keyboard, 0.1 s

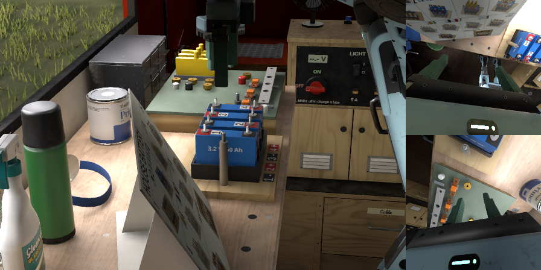R 37 480 1608, -1 100 -1, -90 -1 -45, 44. L 34 324 1060, 0 100 0, 17 0 99, 110. Base. Camera 669, -1 39 92, 100 2 0

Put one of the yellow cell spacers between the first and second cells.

R> a5 f1 w22 e11 x15
